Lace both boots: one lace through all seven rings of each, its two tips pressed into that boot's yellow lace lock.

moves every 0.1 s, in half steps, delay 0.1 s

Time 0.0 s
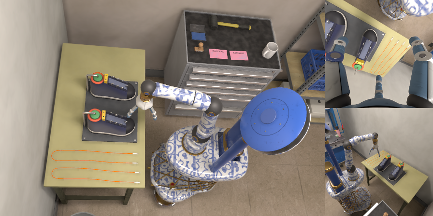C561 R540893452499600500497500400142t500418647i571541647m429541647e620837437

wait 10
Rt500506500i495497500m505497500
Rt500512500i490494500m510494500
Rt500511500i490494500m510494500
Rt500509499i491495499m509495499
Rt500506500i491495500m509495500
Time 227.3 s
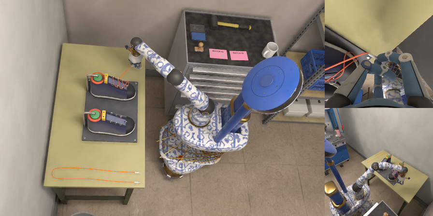C561 R532958564506600501597494522011t500528601i507501634m493501634e584888505

hold
R506514503
R511532509
R521554516
R527574521
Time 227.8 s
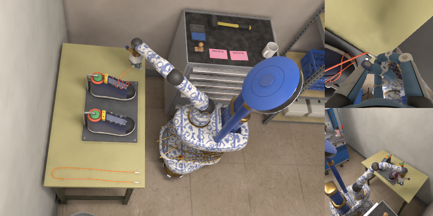C561 R533961565506600501597494522011t500528601i507501634m493501634e584888505

R522576518
R511568509
R490550493
R470534479
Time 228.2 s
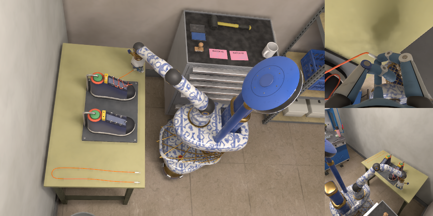C561 R537977569506600501597494522011t500528601i507501634m493501634e582891507

R464522476
R468516480
R481510488
R492506494
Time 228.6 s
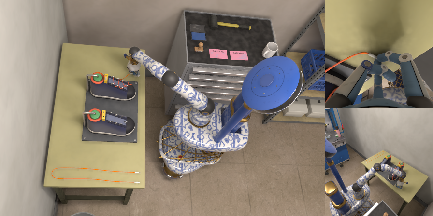C561 R531983564506600501597494522011t500528601i507501634m493501634e578896506

hold
hold
hold
Ri494499497m506499497
Ri499500500m501500500
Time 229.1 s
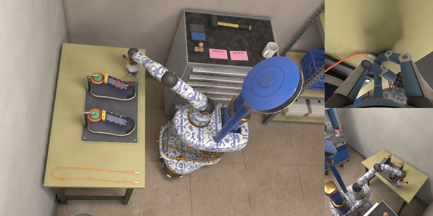C561 R530983563506600501597494522011t500528601i507501634m493501634e578896506

Rt500499500i501501500m499501500
Rt500498501i502501500m498501500
R500494500t500497501i502502499m498502499
R500486500500498500500t500495504i502502500m497502500
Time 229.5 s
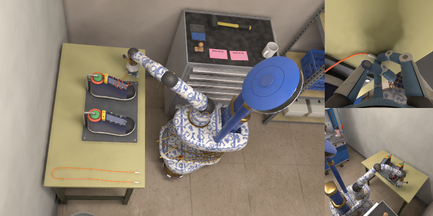C561 R530983563506600501597494522012t500527601i508501634m492501634e578896506

R500476500499492501500t500482517i505505499m495505499
R499472501499482501500t500472522i509507499m491507499
R497476500497462500500t500471521i506506499m494506499
R496484498496440501500t500479514i503503500m497503500
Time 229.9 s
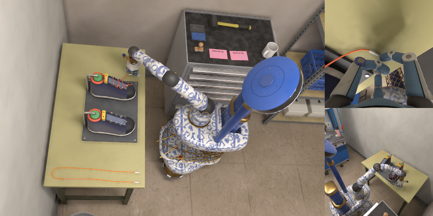C561 R530979563505600501596495529009t500510616i513505633m487505633e579894506

R496492498494424503500t500484509i500501500
R496498498496414504500t500489505
R496498498496412504500
R496498498496412504500
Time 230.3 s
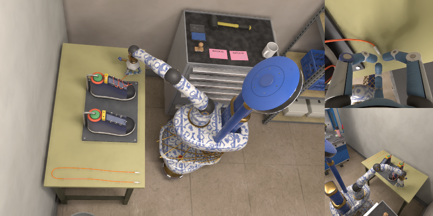C561 R529977563503600501567497574017t500486631i516508633m484508633e583891509

R494498500496410504500
R494498500498410504500
R494498497498410504500
R494498497498410504500
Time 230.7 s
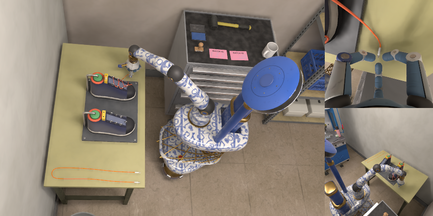C561 R527977563500600500505500600019t500483632i516508633m484508633e586889513

R496498498500410506500
R496500498500410506500
R496498498500412506500
R494498500501412504500
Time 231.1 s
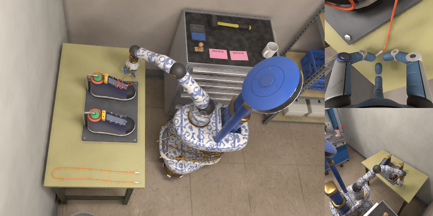C561 R526976562497600499440499580019t500483632i516508633m484508633e589887517

R496498498503410506500e509496510
R496498498503410506500
R494498497504414504500
R494498500504424504500
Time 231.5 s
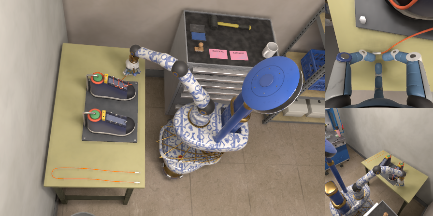C561 R525976562494600498403495525019t500483632i516508633m484508633e592886520

R497500500503442506500
R499500499501462504500
R500498500501482501500
hold
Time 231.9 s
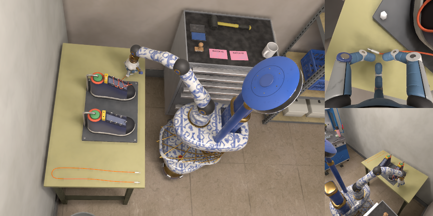C561 R524976562492600498402491480019t500483632i516508633m484508633e594886522

hold
R500500500
Rt500505505
Rt500511505
Rt500517496
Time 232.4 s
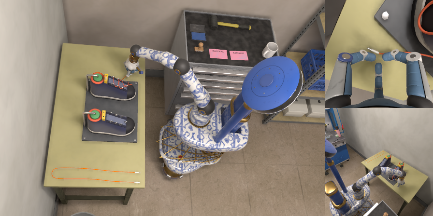C561 R524976562492600498403491478017t500485635i516508633m484508633e594885522

Rt500522487
Rt500521485
Rt500519483
Rt500517482
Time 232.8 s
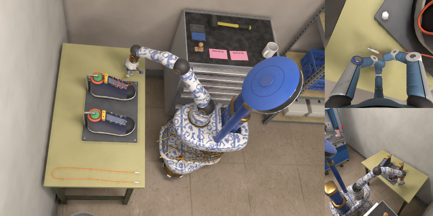C561 R524976562492600498403491478014t500510623i516508633m484508633e594886522

Rt500515481
hold
hold
R501506501
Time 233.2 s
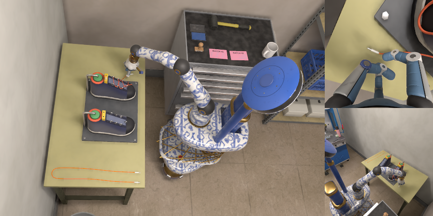C561 R524976562492600498403491478026t500527603i516508633m484508633e594886522

R504512502
R507520502
R507524502t500500501
R506524503
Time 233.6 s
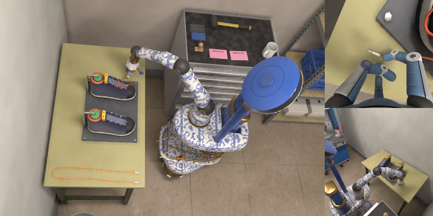C561 R525979562492600498403491478026t500528602i516508633m484508633e594886523

R504522502
R501516501
R500510500t500500498
R500504500
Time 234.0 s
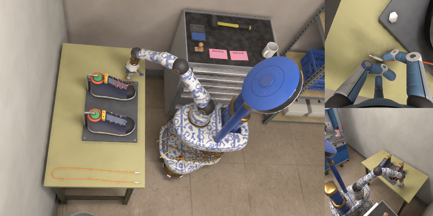C561 R526984562492600498403491478026t500528603i516508633m484508633e593887524

Rt500500498
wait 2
Rt500500501i492496502m508496502
Ri491495500m509495500
Rt500500502i490495499m510495499
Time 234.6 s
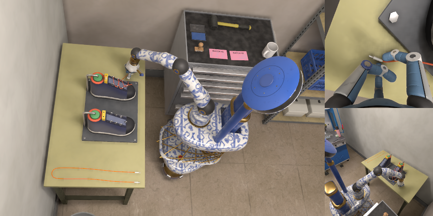C561 R526984562492600498403491478025t500528601i515508633m485508633e593887524

Ri489495496m510495497
Ri489495495m511495496
Rt500500498i488495494m512496495
Ri489497494
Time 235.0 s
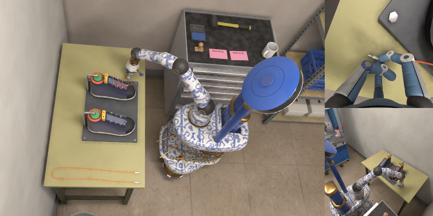C561 R526984562491600498403491478014t500528603i508503634m492503635e593887524

hold
Ri488498493m511499494
hold
hold
R500492500500502500500
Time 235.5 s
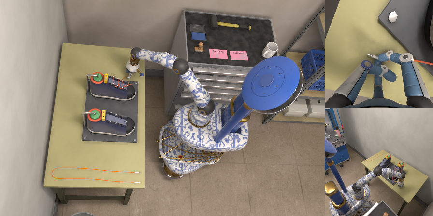C561 R526983562491600498403491478013t500528600i508502635m492502635e593887524

R499478499501506501500
R495452494503522503500
R489430488504542507500
R482410481504564513500
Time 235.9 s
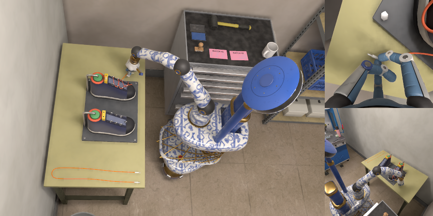C561 R525976562489599500401490490013t500528601i508502635m492501635e594885522

R478400476502582517500
R476396473499588520500
R474398472498590524500
R472404469495590527500
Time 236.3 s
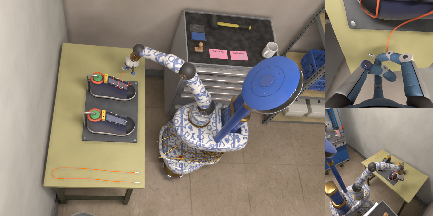C561 R520954557479597511416476548013t500528600i508502635m492501635e600876510

R468414459492588529500
R460434444489586532500
R453454431487584536500
R454474426487576533500
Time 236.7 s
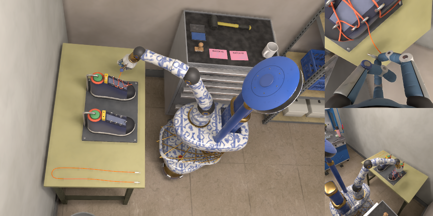C561 R511937547467592521470468590013t500528600i508502635m492501635e604871499

R458488425487560528500
R466504431491538519500
R476516441495520510500
R485516460498508504500
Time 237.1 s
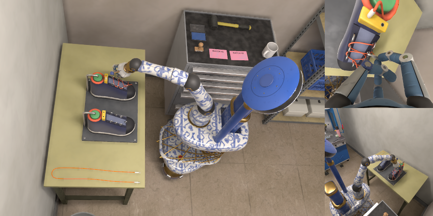C561 R503936531461588528512474596013t500528600i508502635m492501635e604871489

R493512474
R498506489
hold
hold
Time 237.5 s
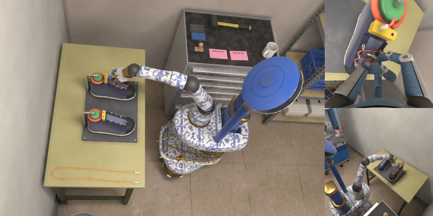C561 R501938526460587529514475596013t500528600i508502635m492501635e603872486

hold
hold
hold
hold
hold
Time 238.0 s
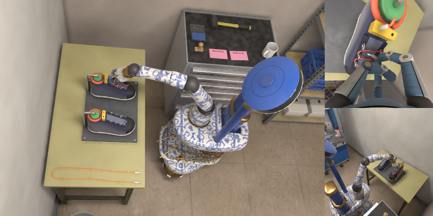C561 R501938526460587529514475596013t500528600i508502635m492501635e603872486

R499504499503500500500
R494508497504502499500
R490514495509502498500
R489518491509500498500
R491516487504498499500
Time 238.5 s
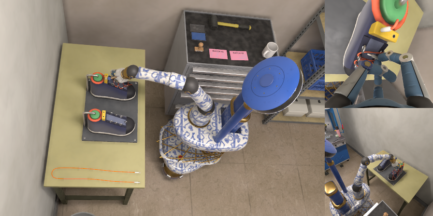C561 R500940526462587532515471595013t500528600i508502635m492501635e601873484

R494512484497496500500
R495510483492492500500
R496508484487490498500
R498506486486490499500
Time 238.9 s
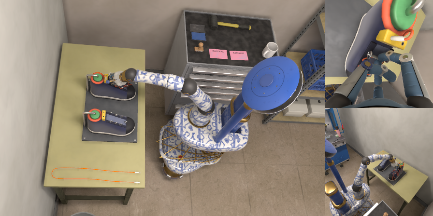C561 R498943523461587530511472595013t500528601i508502635m492501635e600874484

R498504486486490499500
R499504487489492500500
R499502493
R500500497497498500500
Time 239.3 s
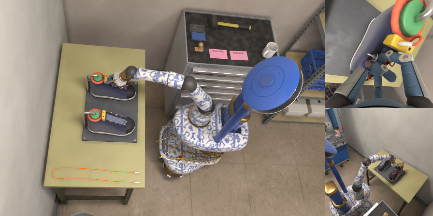C561 R498944519460590519504481598013t500528600i508502635m492501635e600873487

R500500497
hold
hold
hold
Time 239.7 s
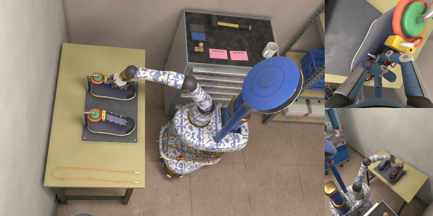C561 R498944519460590517503482598013t500528600i508502635m492502635e600873488

Ri493499496m507499497
Rt500499501
Rm507499496
hold
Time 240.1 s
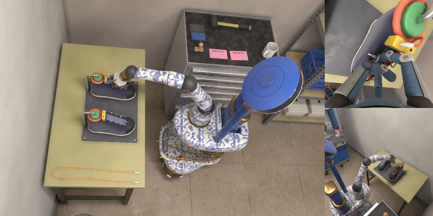C561 R498944519460590517503482598013t500527601i508502636m492502636e600873488

Ri492498495
Ri503502502m497502502
Rt500500499i502501500m498501500
hold
Rt500500498i504502502m496502502
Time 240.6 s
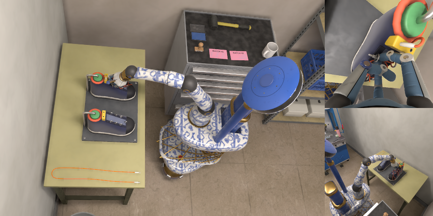C561 R498944519460590517503483598015t500527601i510504636m491503636e600873487

hold
Ri503502502m497502502
Rt500499500i503503502m497503502
Ri503503502m497503502
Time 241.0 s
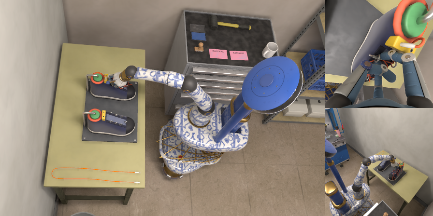C561 R498944518460590517503482598020t500527599i513505638m488505638e600873487

Ri503503502m497503502
Rt500500499i503504502m497503502
Ri502504502m497503502
Rt500500498i502505502m497503502
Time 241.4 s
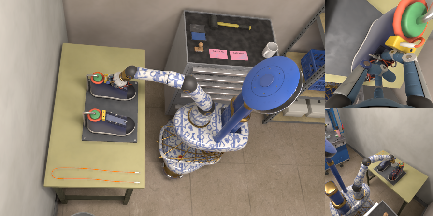C561 R498944518460590517503482598024t500526599i514508639m484508641e600873487

Rt500500499i503504502m496502502
Rt500491515i490493493m512493491
R503496500t500466532i494494492m508495491
R506490500t500461530i500498492m502499492
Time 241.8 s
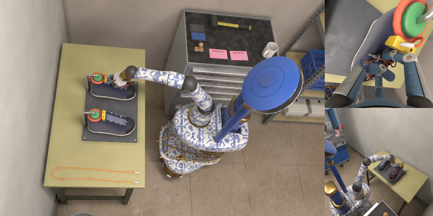C561 R498944519460590517503482598017t500522606i511507637m487507638e600873487

R511482500501498499500t500468519i506503498m495503497
R514476501503492497500t500482508
R513478499510476496500t500490505
R511482498519456494500t500496502
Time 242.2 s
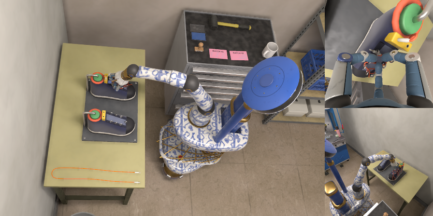C561 R500940519460590517498480598016t500485631i514508632m485508633e603872488

R507488496527438491500i501501500
R503492497534424490500
R502494496539420489500
R503496494539420489500
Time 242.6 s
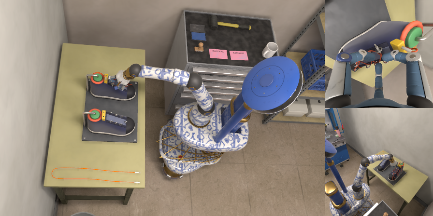C561 R502937518457589517451461578019t500482633i515509632m485509633e606870490

R500498494539420489500
R502498496540418488500
R500500494540418488500
R500502494542420489500
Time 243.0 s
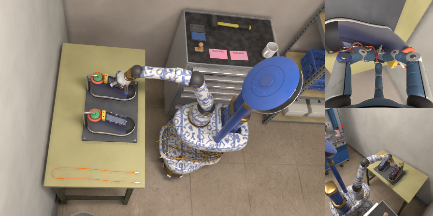C561 R502937516455587517415452521019t500482633i515509632m485509633e609868492

R500504494542422489500
R500504494542420489500
R499504496543420488500
R499504496544422489500
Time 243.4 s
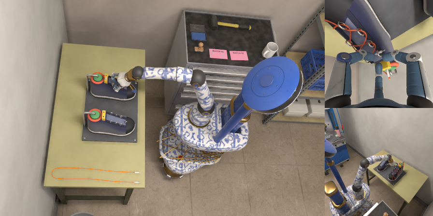C561 R502938515451586517419463454019t500482633i515509632m485509633e611868494

R499504493544422489500
R500502494544422489500
R500502494544426489500
R500502494541432492500
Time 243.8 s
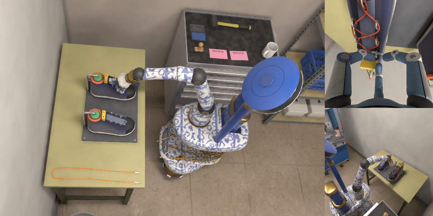C561 R501939514449584517459493409019t500482633i515509632m485509633e612867496

R499502496531450493500
R501502499520468495500
R500502500509484498500
R500500500503496500500
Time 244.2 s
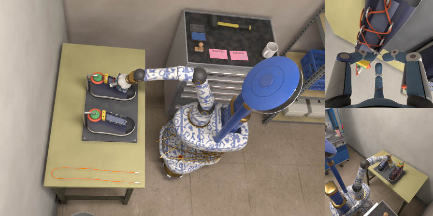C561 R501939513447583517492514401019t500482633i515509632m485509633e613867498

hold
hold
Rt500505504
Rt500511504
Rt500518496
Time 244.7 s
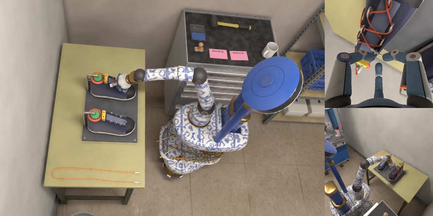C561 R501939514447583517492515401019t500483634i515509632m485509633e613867498

Rt500522487
Rt500521485
Rt500519483
Rt500517481
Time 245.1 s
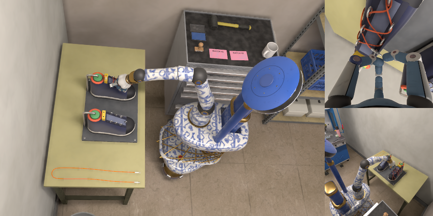C561 R501939514447583517492515401012t500507625i515509632m485509633e613867498

Rt500515481
Rt500510487
hold
hold
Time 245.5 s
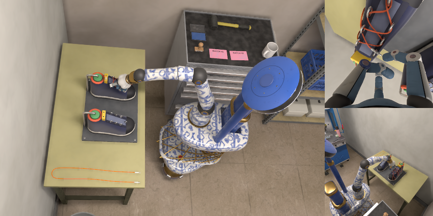C561 R501939514447583517492515401025t500526604i515509632m485509633e613867498

R497502503499502499500
R495508507497502500500
R491514511497504500500
R488516511497504500500
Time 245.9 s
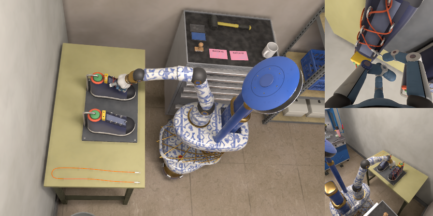C561 R501940514447583517491514401026t500528602i515509632m485509633e612867498

R487518507497504500500
R490516504
R493512501t500500499
R496508498t500500498
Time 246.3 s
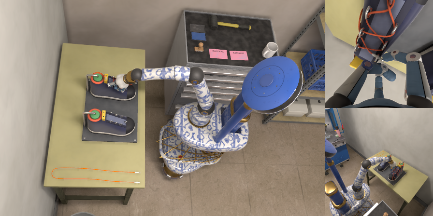C561 R498944516448584516488512401026t500528602i515509632m485509633e609869499

hold
R500500500
Rt500500501
hold
Rt500500502i492495502m508496502
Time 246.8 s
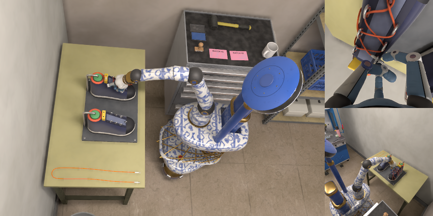C561 R498945516448584517488512401026t500528601i515509632m485509633e608869499

Ri492495501m509495500
Ri491495499m510495498
Ri489494495m511494495
Rt500500499i488494494m511494494
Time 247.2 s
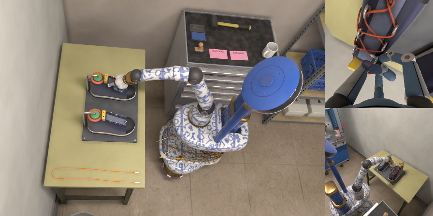C561 R498945516448584517488512401015t500528602i509504634m492504634e608869499

Rt500500498i489495494m512495493
hold
Rm511498494
hold
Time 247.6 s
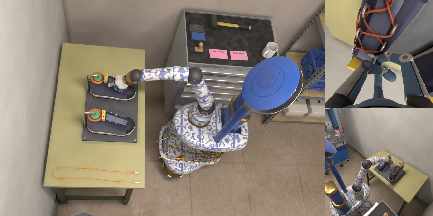C561 R498945515448584516488512401011t500528600i506502634m494501634e608869499

Rt500500501
hold
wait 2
R501500499
R500498492
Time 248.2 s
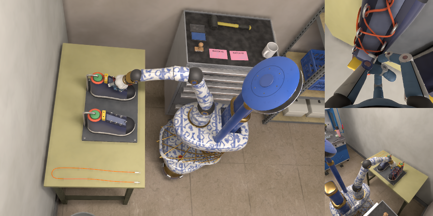C561 R498945515448584516488512401011t500528601i507502634m494501634e608869499

R504494478
R507490461501498499500
R518494446503488492500
R530502432508474482500
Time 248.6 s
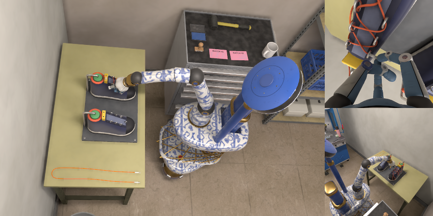C561 R499943509449584516490513401011t500528601i507500634m494500634e609869497

R550522433514454468500
R568544438517436457500
R583560454515426451500
R593568469509420451500
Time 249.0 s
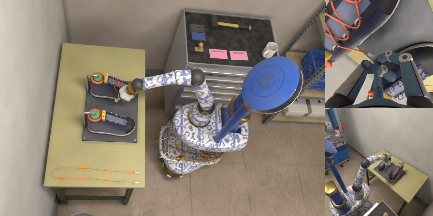C561 R512950495467594510532521408011t500528601i507500634m494500634e610868496

R599572477502416452500
R596574480498418456500
R580576481494434464500
R559572487493452474500
